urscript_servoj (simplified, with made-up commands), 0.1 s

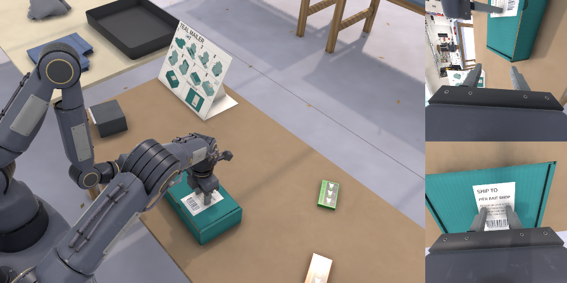R joints -18 65 0 70 -23 54 34, 562 -21 86, 0 0 -100, -1 -100 0, 40. L joints -19 51 -6 138 22 -67 -104, 460 120 139, 85 -1 -52, -52 0 -85, 60. Torso joints 576. Base. Camera 153 -660 1098, 40 58 -71, 82 -58 0
right: servoj([-0.3200, 1.1300, -0.0069, 1.2270, -0.4072, 0.9395, 0.5977])
right: rq_move(162)
left: servoj([-0.3306, 0.8862, -0.0972, 2.4134, 0.3910, -1.1697, -1.8224])
left: rq_move(117)
set_torso([0.576])
set_base([0.000, 0.000, 0.0000])

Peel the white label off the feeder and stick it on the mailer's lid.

right: servoj([-0.3164, 1.1385, -0.0071, 1.2231, -0.4067, 0.9362, 0.5956])
left: servoj([-0.2702, 0.7572, -0.1492, 2.4414, 0.3105, -1.0134, -1.8523])
set_base([0.000, 0.000, 0.0002])
